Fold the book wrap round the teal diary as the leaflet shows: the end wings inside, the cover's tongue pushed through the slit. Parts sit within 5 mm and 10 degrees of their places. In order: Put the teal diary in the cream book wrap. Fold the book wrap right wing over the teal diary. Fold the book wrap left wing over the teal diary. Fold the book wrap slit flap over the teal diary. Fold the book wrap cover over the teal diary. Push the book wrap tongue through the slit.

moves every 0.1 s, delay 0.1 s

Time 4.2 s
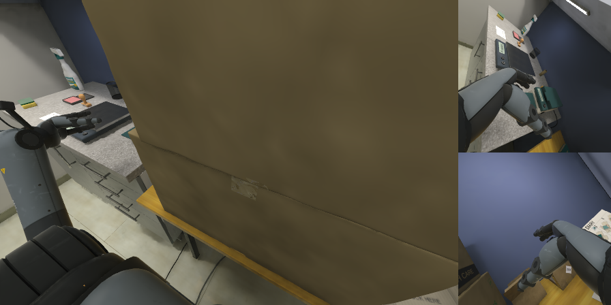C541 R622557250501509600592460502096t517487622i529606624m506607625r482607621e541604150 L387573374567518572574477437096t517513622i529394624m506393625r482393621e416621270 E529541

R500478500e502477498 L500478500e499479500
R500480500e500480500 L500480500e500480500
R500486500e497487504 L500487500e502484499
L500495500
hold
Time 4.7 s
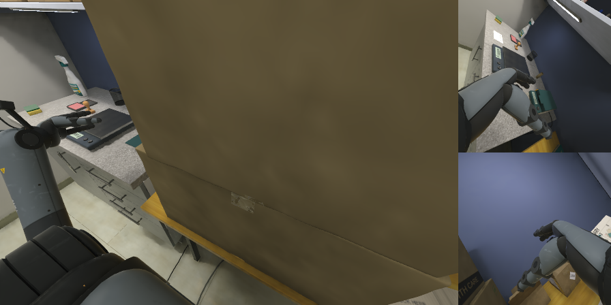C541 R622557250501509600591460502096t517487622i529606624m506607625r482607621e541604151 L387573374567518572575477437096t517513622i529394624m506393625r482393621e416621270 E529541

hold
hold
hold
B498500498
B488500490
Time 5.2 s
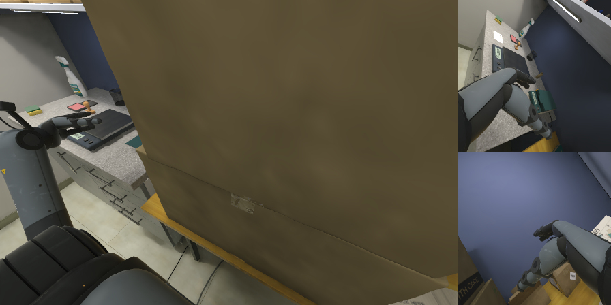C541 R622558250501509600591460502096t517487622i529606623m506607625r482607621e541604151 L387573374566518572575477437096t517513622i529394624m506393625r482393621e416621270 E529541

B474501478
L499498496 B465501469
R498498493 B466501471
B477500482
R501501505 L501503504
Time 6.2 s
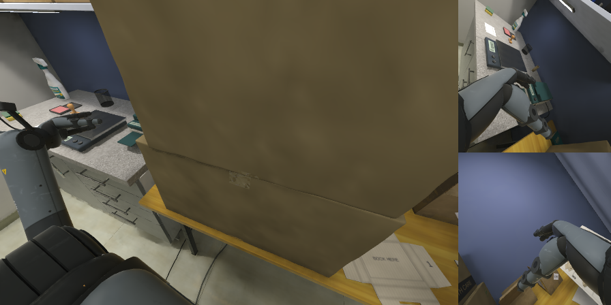C541 R622558250501509600592460502096t517487622i529606623m506607625r482607621e540604151 L387574374567519572574477437096t517513622i529394623m506393625r482393621e416621269 E529541

L500500501 B495500495
B494500494
B493500494
B493500493
B492500493
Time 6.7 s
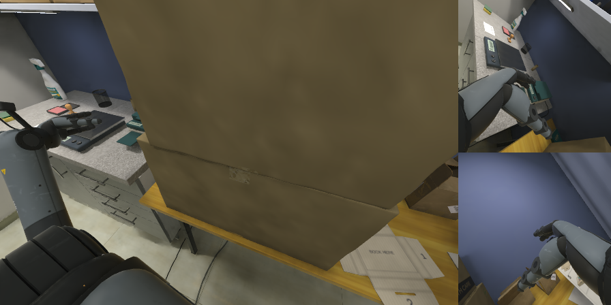C541 R622558250501509600592460502096t517487622i529606623m506607625r482607621e541604151 L387573374567519572574477437096t517513622i529394623m506393625r482393621e416621269 E529541

B491500492
B491500492
B491500492
B490500492
B490500492
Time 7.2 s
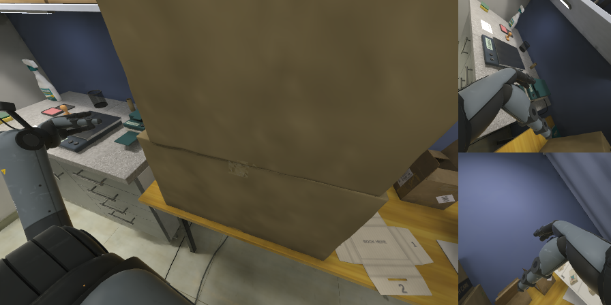C541 R622558250501509600591460502096t517487622i529606623m506607625r482607621e541604151 L387573374567518572574477437096t517513622i529394623m506393625r482393621e416621269 E529541

B489500491
B489500491
B490500491
B490500491
B489500491
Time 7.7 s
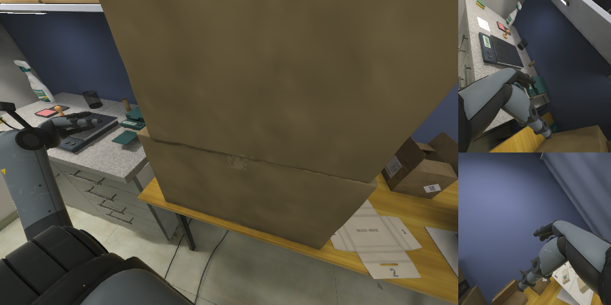C541 R622557250501509600591460502096t517487622i529606623m506607625r482607621e541604151 L387573374567518572574477437096t517513622i529394623m506393625r482393621e416621270 E529541

B490500491
B490500492
B490500492
B491500492
B492500492
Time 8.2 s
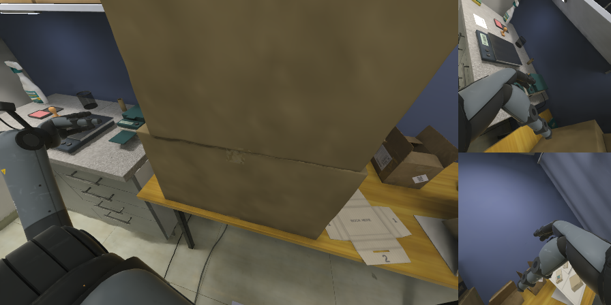C541 R622558250501509600591460502096t517487622i529606623m506607625r482607621e541604151 L387573374566518572575477437096t517513622i529394623m506393625r482393621e416621269 E529541

B492500493
B492500494
B493500495
B494500495
B495500496
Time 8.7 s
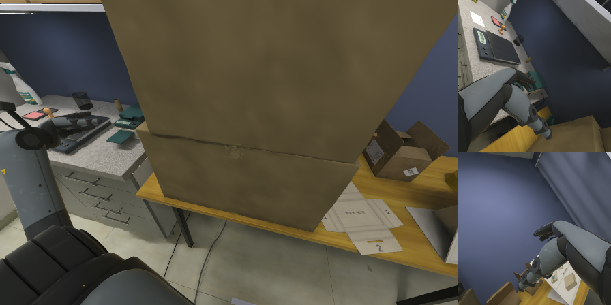C541 R622557250501509600591460502096t517487622i529606623m506607625r482607621e541604151 L387573374567518572574477437096t517513622i529394623m506393625r482393621e416621270 E529541

B496500496
B497500497
B497500498
hold
hold
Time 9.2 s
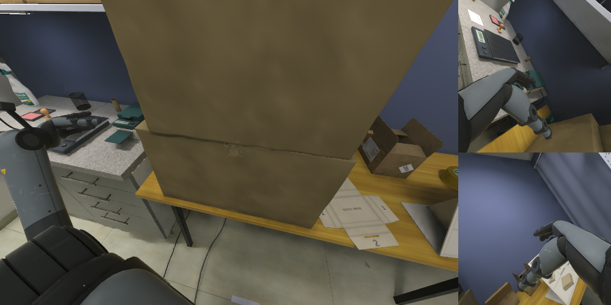C541 R622558250501509600591460502096t517487622i529606623m506607625r482607621e541604151 L387573374567518572575477437096t517513622i529394623m506393625r482393621e416621269 E529541

hold
hold
hold
hold
hold
hold
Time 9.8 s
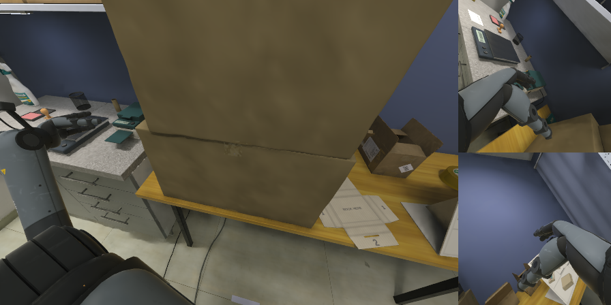C541 R622558250501509600591460502096t517487622i529606623m506607625r482607621e541604151 L387573374567518572574477437096t517513622i529394623m506393625r482393621e416621269 E529541

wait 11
E491501
E472502
E446505
E418507
E392510
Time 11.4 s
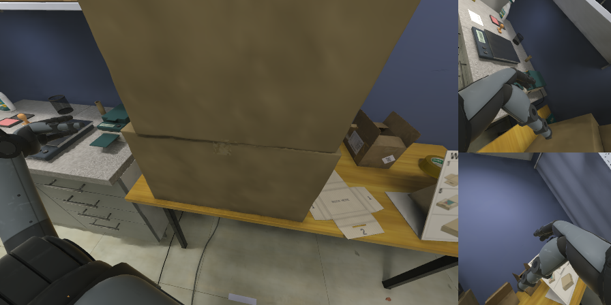C542 R620557263491509599591460511096t517487622i529606623m506607625r482607621e549604156 L373573362559518579580477445096t517513622i529394623m506393625r482393621e413621261 E523542

E370512
E352513
E339514
E332515
E332515
